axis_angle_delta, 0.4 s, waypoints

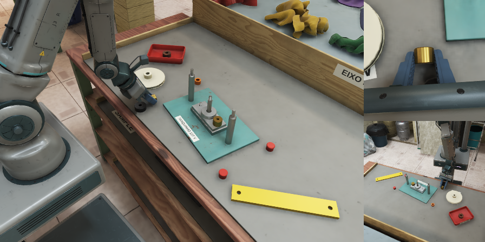R 467 34 30, 56 -14 -82, -25 -97 0, 28. Base. Camera 15 -579 661, 50 51 -70, 71 -70 0

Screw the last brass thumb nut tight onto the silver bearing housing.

position: 0.0 -0.1 1.0; rotation: 0.10 0.12 0.99 0.5; gripper: 0.0
